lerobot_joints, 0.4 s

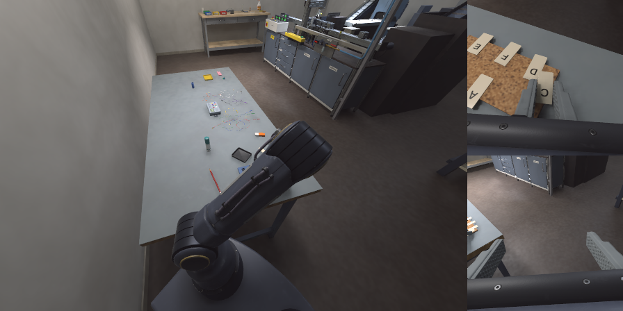R joints 36 -33 -15 133 60 53 73, 323 -333 294, 91 25 -34, 27 -96 1, 110. L joints -41 57 -49 120 159 39 27, 558 153 20, 79 -11 -60, -19 -98 -6, 21. Torso joints 496. Camera 32 50 658, 52 43 -74, 64 -77 0
{"right_j1.pos": 35.7, "right_j2.pos": -33.3, "right_j3.pos": -15.0, "right_j4.pos": 132.7, "right_j5.pos": 59.5, "right_j6.pos": 53.3, "right_j7.pos": 72.9, "right_grip.pos": 100, "left_j1.pos": -40.8, "left_j2.pos": 56.6, "left_j3.pos": -49.5, "left_j4.pos": 120.3, "left_j5.pos": 159.2, "left_j6.pos": 39.0, "left_j7.pos": 26.8, "left_grip.pos": 19, "t1.pos": 495.6}

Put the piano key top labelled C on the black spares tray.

{"right_j1.pos": 35.7, "right_j2.pos": -33.3, "right_j3.pos": -15.0, "right_j4.pos": 132.7, "right_j5.pos": 59.5, "right_j6.pos": 53.3, "right_j7.pos": 72.9, "right_grip.pos": 100, "left_j1.pos": -42.2, "left_j2.pos": 54.4, "left_j3.pos": -50.7, "left_j4.pos": 120.8, "left_j5.pos": 158.3, "left_j6.pos": 36.8, "left_j7.pos": 27.6, "left_grip.pos": 19, "t1.pos": 495.6}
